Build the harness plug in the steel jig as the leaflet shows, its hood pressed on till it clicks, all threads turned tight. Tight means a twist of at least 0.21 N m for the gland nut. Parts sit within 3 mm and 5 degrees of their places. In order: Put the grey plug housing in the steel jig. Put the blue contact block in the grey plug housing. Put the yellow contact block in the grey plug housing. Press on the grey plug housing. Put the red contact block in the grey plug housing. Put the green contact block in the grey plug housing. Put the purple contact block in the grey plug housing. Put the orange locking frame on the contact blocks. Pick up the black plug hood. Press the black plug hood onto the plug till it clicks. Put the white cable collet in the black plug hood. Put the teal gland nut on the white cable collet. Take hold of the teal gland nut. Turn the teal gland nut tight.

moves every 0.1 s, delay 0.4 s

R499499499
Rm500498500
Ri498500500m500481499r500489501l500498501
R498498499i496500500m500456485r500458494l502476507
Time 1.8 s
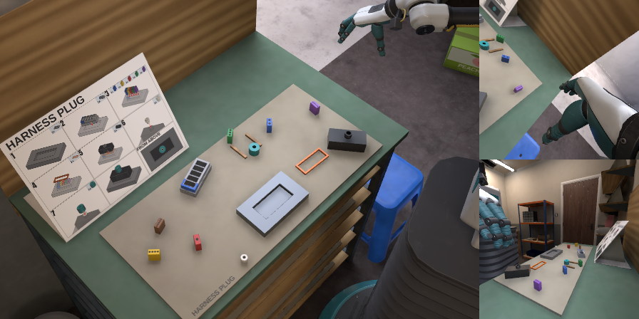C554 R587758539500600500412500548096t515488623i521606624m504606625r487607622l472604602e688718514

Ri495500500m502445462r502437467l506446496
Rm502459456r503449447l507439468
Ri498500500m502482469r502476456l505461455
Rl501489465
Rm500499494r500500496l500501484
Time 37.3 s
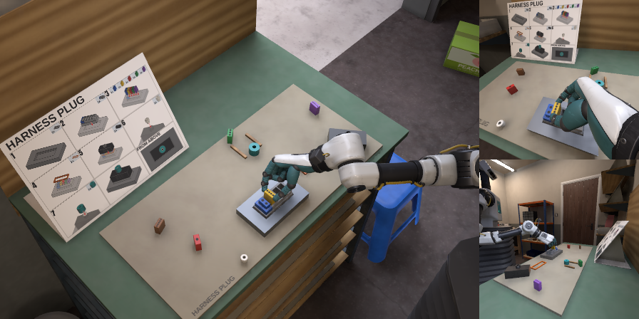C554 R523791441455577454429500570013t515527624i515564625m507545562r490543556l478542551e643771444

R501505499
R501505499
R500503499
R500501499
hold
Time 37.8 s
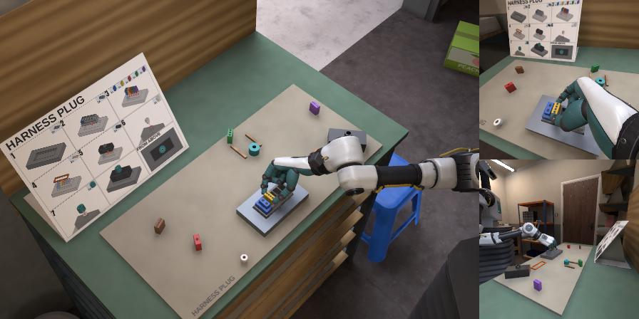C554 R523794441455577454429500570013t515527624i515564625m507545562r490543556l478542551e643772442

hold
hold
hold
R501499499
hold
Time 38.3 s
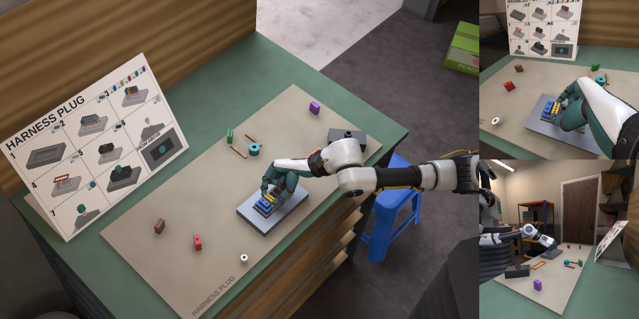C554 R523796441455577454429500570013t515527624i515564625m507545562r490543556l478542551e643772441

hold
Rt501510498i502490497
Rt500501500i500499500
Rt500498500i500502500
Rt500496500i500504500
R500498499t500491500i500511500m500500502r500499502l500499501
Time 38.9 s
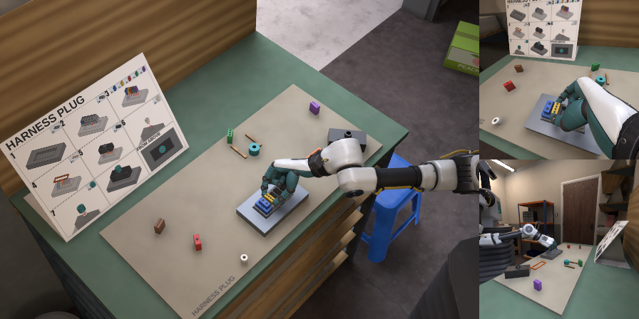C554 R523796441455577454429500570013t515527624i515564625m507545562r490543556l478542551e643772441

R500495499m500499506r500496503l501497503
R499486498499501500500t500496500i500506500m500500507r500499505l501498505
R496478496500502500500m500500506r500499503
R483478488500506500500t500501500m499500505r500501505l500500502
R468484479501511500500m499499504l500500502
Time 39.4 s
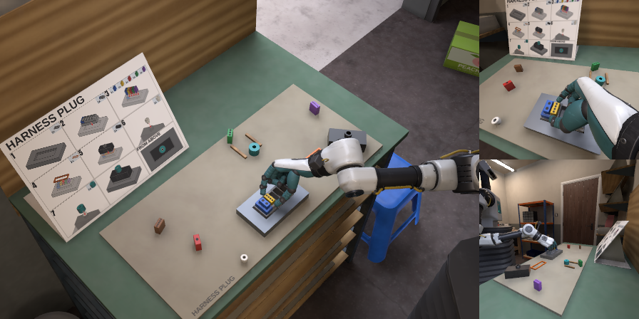C554 R524796441455577454429500570024t515520625i515572626m507545563r490542557l478541552e643772441

R458491471500514499500m500499503r500501503
R454496468501515499500r500500502
R454499468501515499500m500500501l501500502
R455499468501516500500
R456498469501516500500r500499501
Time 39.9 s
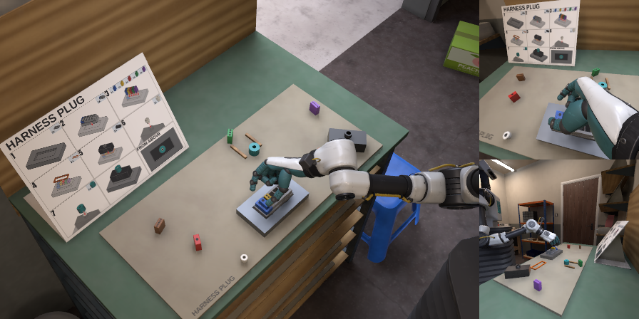C554 R515788436450576459437500577027t515518624i515576626m506544573r490541563l478539557e634776433

R458499470501515500500l500500501
R461501472501514500500r500499501
R467506476501512500500
R478509484500508500500
R489512491500504500500
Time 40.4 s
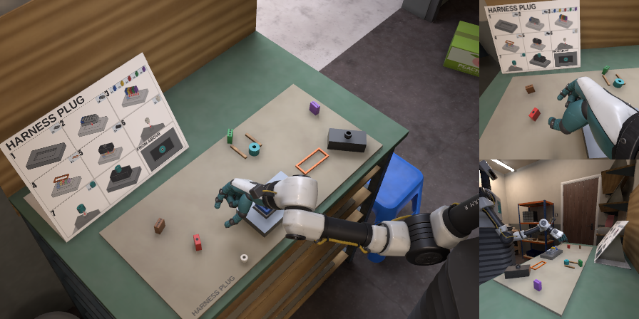C554 R492788422443578474459500591027t515518624i515576626m506544574r490541565l479539559e608777400

R497509496
R500505498
R501501499
hold
hold
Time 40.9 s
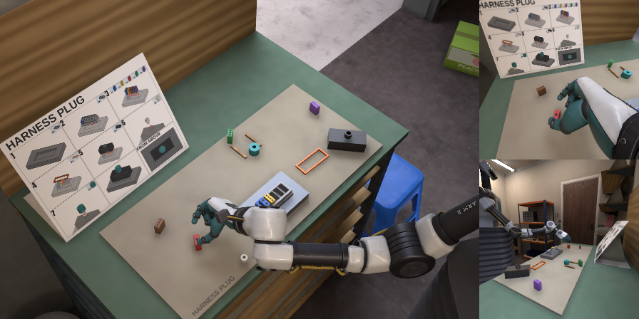C554 R479793414440578483473500596027t515518624i515576626m506544574r490540566l479539559e594769389

hold
hold
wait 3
R501500499
R501504499
R501507499500501500500
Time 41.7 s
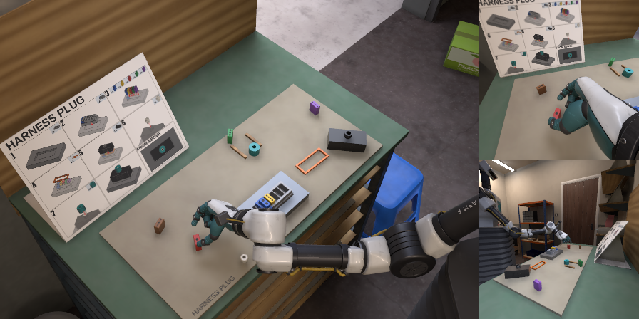C554 R479794414440578483473500596027t515518624i515576626m506544574r490540566l479539559e594769388

R500509499
R500509499
R501508499
R501507500
R501505499
hold
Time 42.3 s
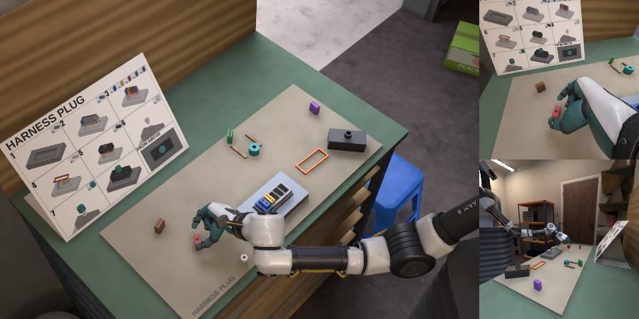C554 R479798414440578483474500596027t515518624i515576626m506544574r490540566l479539559e594769389

hold
hold
R501499499t500505500i500494500
hold
R501500500t500505500i500494500
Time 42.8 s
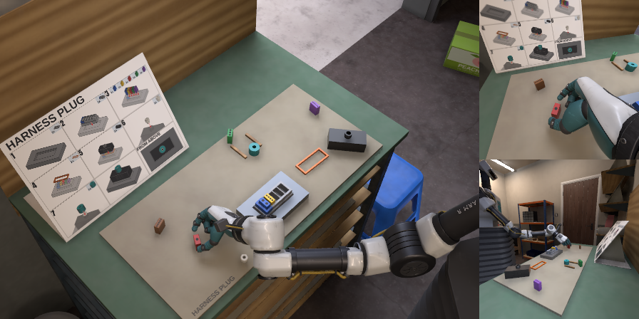C554 R479801414440578483474500596027t515518624i515576626m506544574r490540566l479539559e595769389

Rt500504500i500493500
R501500499t500504500i500494500
Rt500504500i500493500
Rt500502500i500498500
R501496499t500507498i501491497r500500499l500500499
R501488500t500515496i502484495m500500497r500500497l500500497
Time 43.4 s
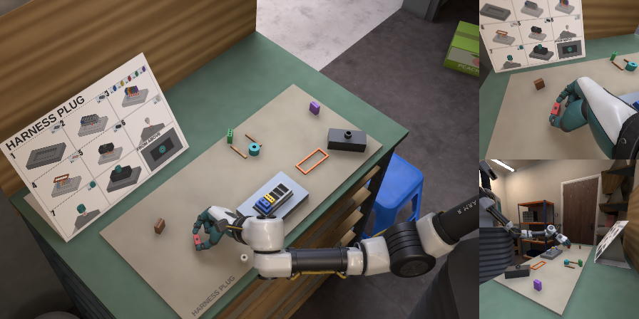C554 R479801414440578483473500596016t515524625i515567626m506544574r490540566l479539559e595769389

R503477501500499500500t501521493i503479492l501500497
R511467506500496500500i503481493m500500497r500500497
R521464512500494500500t502521494i503480493m500500497r500500497l501501498
R531468520501491500500m500500497l501501498
R537476525501489500500m500500497r500500497l500500498
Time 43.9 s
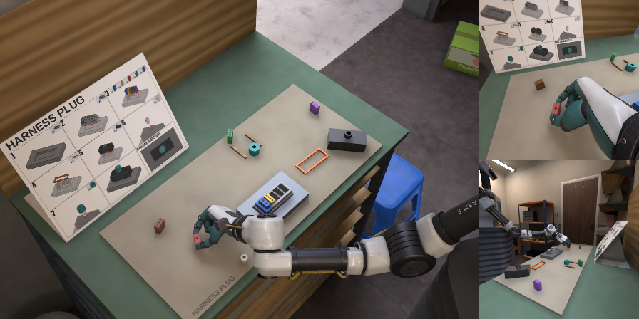C554 R479799414440578483473500596013t515526624i515564625m506544572r490540564l478539558e595769389

R541485527500487500500m500500497r500500497l500500498
R542490527500487500500
R542495527500486500500m500500497r500501497l500501498
R542497527500486500500
R542499527500487500500m500500497l500501498
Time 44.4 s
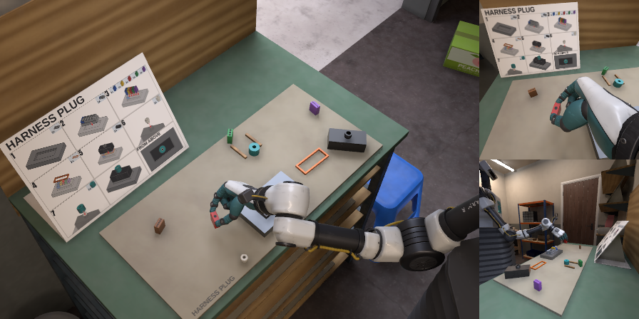C554 R492785422442578476461500592012t515526624i515564625m506544568r490540560l479540554e603775395

R541499526500487500500
R538501523500488500500m500501498r499501499l500501499
R532501520500490500500
R523503514499492500500
R514503508499495500500r500502499
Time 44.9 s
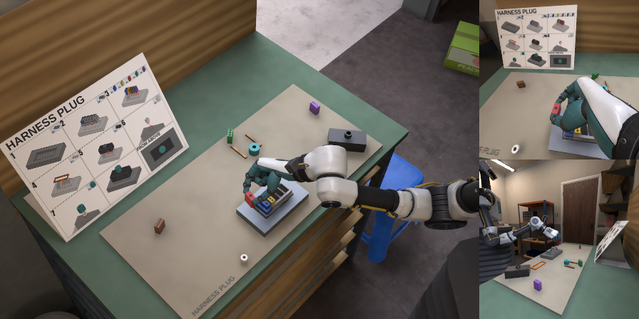C554 R513784436449578463441499581012t515526624i515564625m506544564r490541557l478541551e624779422

R508503504500497500500
R504502501
R502500500500499500500
hold
hold
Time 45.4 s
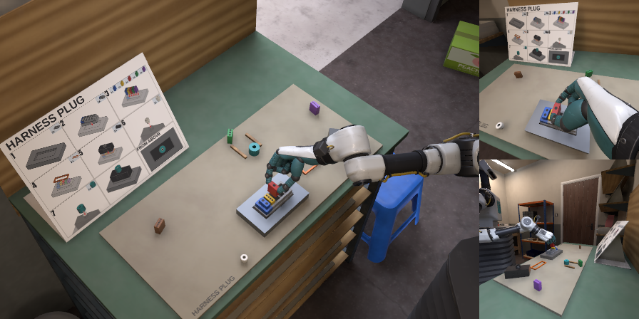C554 R526786443455578456430500571013t515526624i515564625m506545562r490542556l478542551e644766450

hold
hold
R499499499
R498499499
hold
hold
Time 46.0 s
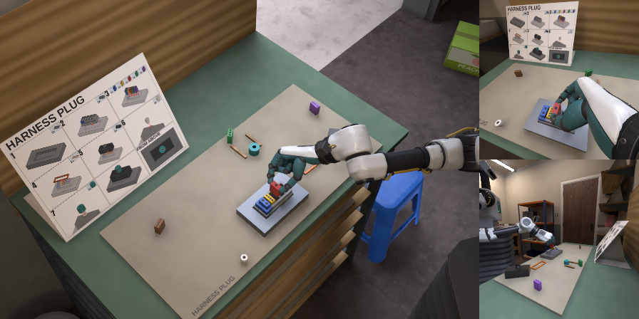C554 R527786444455578455429500571013t515526624i515564625m506545562r490543556l478542551e646764452

hold
R500499498501501501500
R501500498501501503500
R501502498501501503500
R501503499501501502500
R500504499
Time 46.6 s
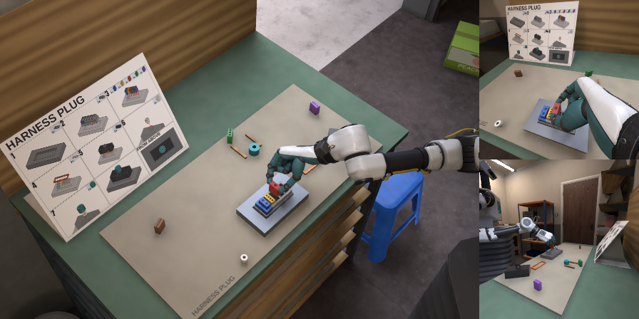C554 R526787444455578455429500571013t515526624i515564625m506545562r490543556l478542551e645765452

R500504499
R499505499
R500505499
R500504499
R500504499
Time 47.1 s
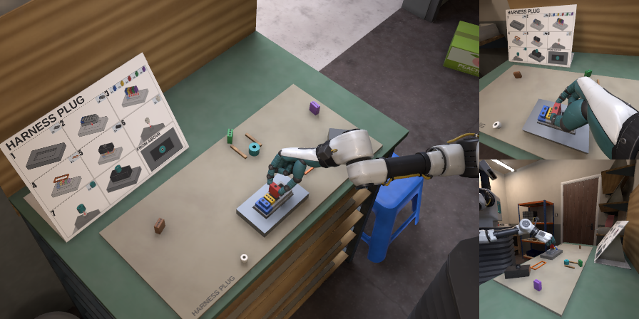C554 R527788444452577457430496572013t515526624i515564625m506545562r490543556l478542551e647767449

R500504499
R500504499
R500504499
R500505499
R500504499
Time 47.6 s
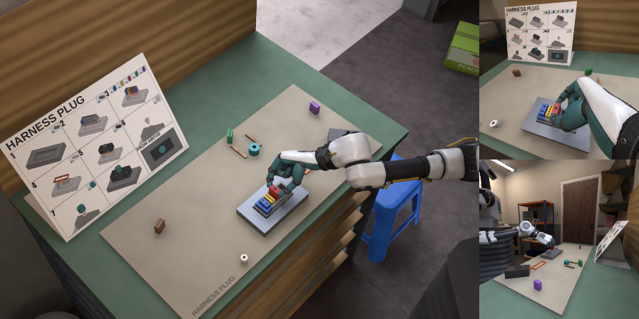C554 R526791444452577457430496572013t515526624i515564625m506545562r490543556l478542551e647768447

R500504499
R500504499
R500504499
R500503499
hold
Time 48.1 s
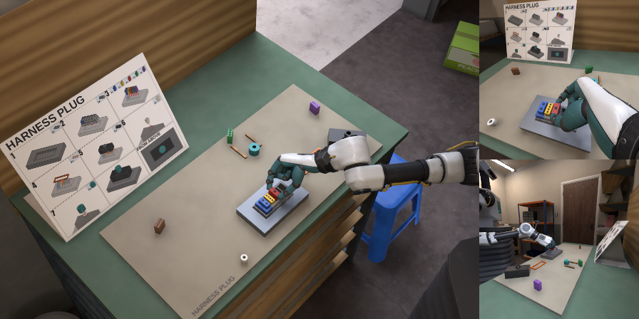C554 R526794444452577457431496572013t515526624i515564625m506545562r490543556l478542551e647769446

hold
hold
R500499499t502511497i502490497
R500500499t500499500i500499500
Rt500498500i500502500
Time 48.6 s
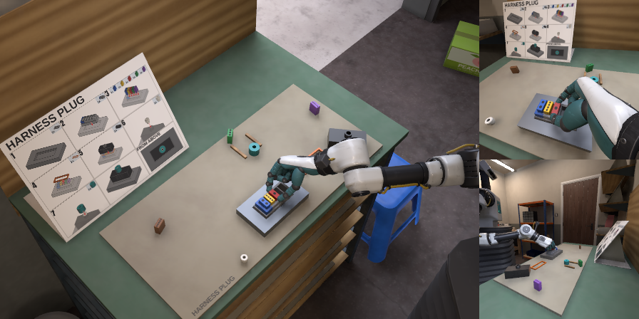C554 R526796444452577457431496572013t515527624i515564625m506545562r490543556l478542551e647770444

R500498499t500496500i500504500
Rt500491500i500510500m500500502r500499502l500499501
R500495499i500510500m500498507r500496503l501497503
R500487499t500496500i500506500m500498508r500498506l501498505
R499476501500501500500m500499507r500499504
R495468509500505500500t500502500m500500505r500500503l500500502
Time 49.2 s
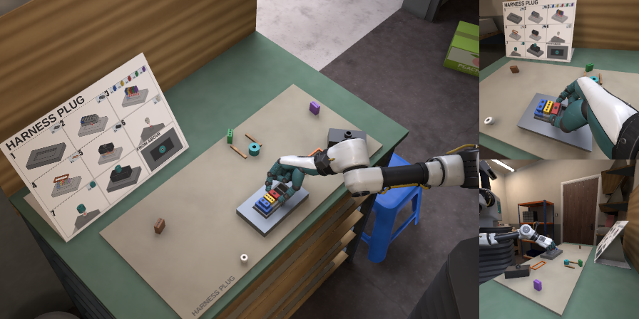C554 R526796444452577457431496572018t515523624i515567625m506545562r490543556l478542551e647770444

R489466519500510500500r500500502l500501503
R483476529500515499500m500500502r500500502
R480488536499518499500r500500502l500500503
R478496538499520499500r500500502
R478498540500521500500r500500502
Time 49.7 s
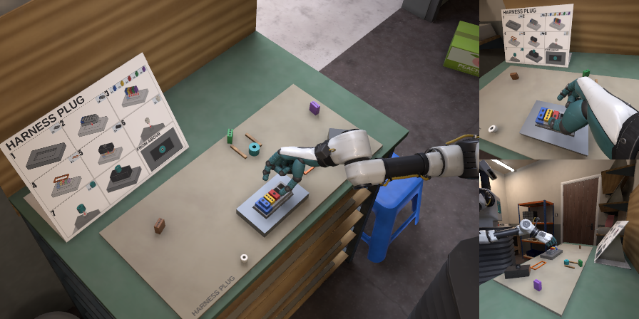C554 R525787447450577460434496575026t515518624i515575626m506543572r490540562l478539556e646767449

R478499539500520500500r500500502
R478500539500520500500
R478500540500521499500
R478501539500521499500
R478504539500521500500
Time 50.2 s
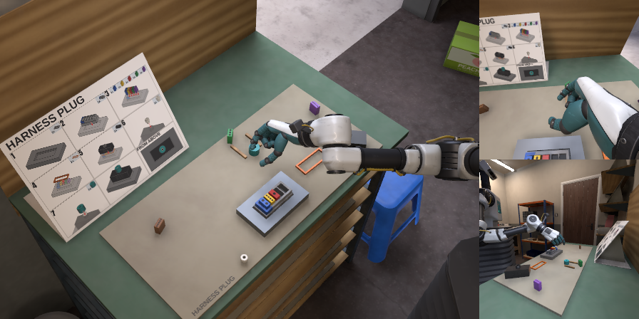C554 R515782466441577476460498592026t515519624i515575626m506543574r490540565l478539559e633767447

R479508537500520500500
R482514532500517500500
R486518525500514500500
R492519515501509500500
R496516507501505500500
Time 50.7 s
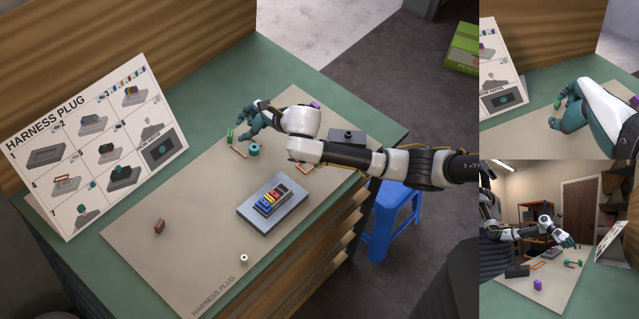C554 R504784487436577496494500600026t515519624i515575626m506543574r490540566l478539559e613766440

R500510502
R500505500
hold
hold
R501498499
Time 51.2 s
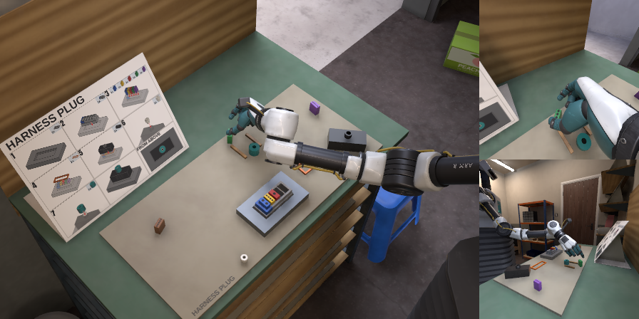C554 R498793497437578507511500599026t515519624i515575626m506543574r490540566l478539559e599762434

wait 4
R502497499
R503497499
hold
hold
hold
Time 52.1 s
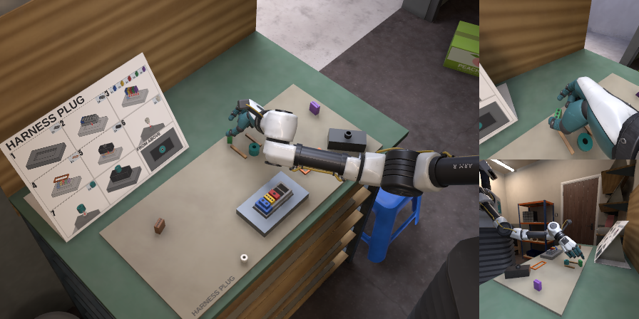C554 R498794498437577507511500599026t515519624i515575626m506543574r490540566l478539559e599761434

R500500499
R500503499
R501507498
R501508498
R501509499
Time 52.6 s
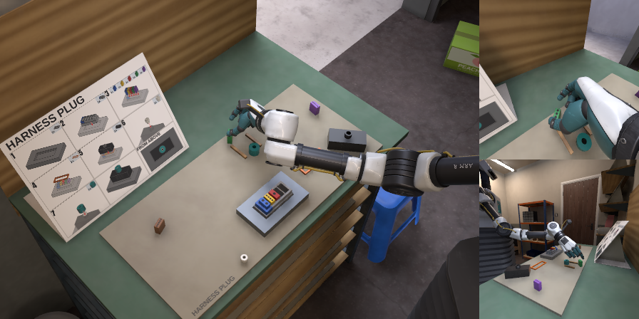C554 R499794498437577507511500599026t515519624i515575626m506543574r490540566l478539559e599762434

R501508499
R502507499
R502504499
R501501499
hold
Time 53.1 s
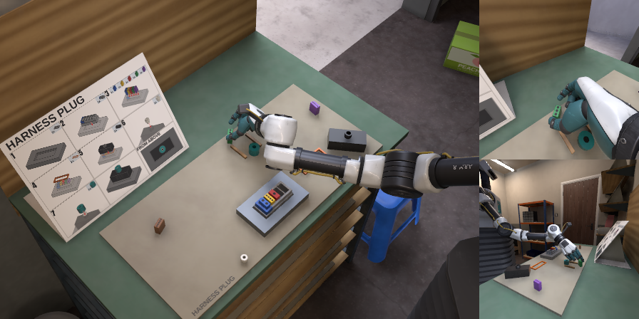C554 R498799497437577507511500599026t515519624i515575626m506543574r490540566l478539559e599762433

hold
hold
R501498499t500505500i500494500
R501499500
Ri500494500
R502499499t500504500i500494500
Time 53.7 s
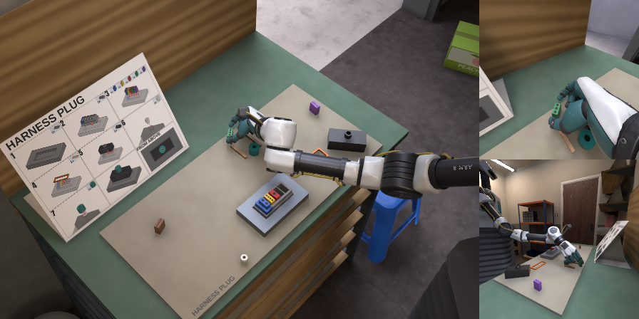C554 R498801497437577507511500599026t515519624i515575626m506543574r490540566l478539559e598762432

R502499499i500494500
Rt499504500i500494500
Rt500501500i500498500
R501496499t500507499i501492498r500500499l501500500
R502487498500499501500t501514496i502485495m500500497r500500497l501500498
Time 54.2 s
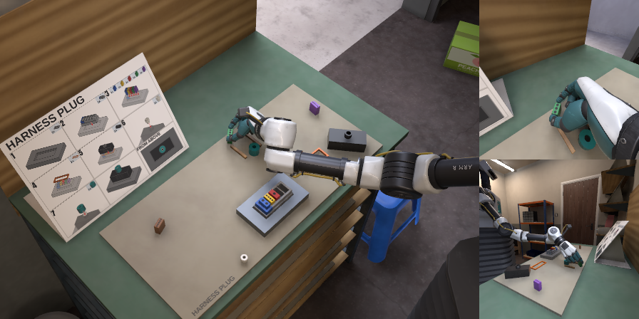C554 R498801498437577507511500599016t516524624i515567626m506543574r490540566l478539559e598762432

R504476495500497501500t502520494i503480493
R510469486500493500500m500500497r500500497l501500497
R516468477500488500500t501520494i503480493m500500497r500500497
R521474468500484500500m500500497l501500498
R524482463500481500500m500500497r500500497l500500498
R526489459500478500500
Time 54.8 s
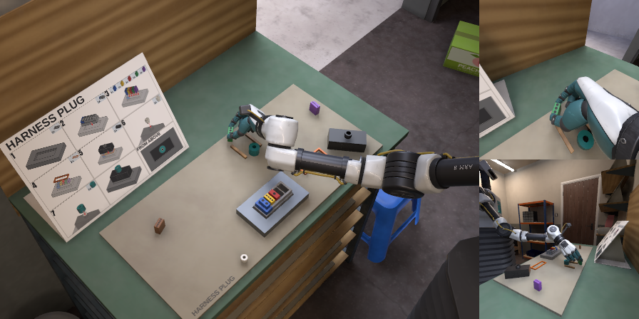C554 R499797497436577506510500600012t515526624i515564625m506543571r490540564l479539558e600763434

R527494458499477500500t502520494m500500497r500501497l500500498
R527497458499477500500
R526498458499478500500m500500497r500501498l500501498
R526498458500478500500
R525498458500478500500
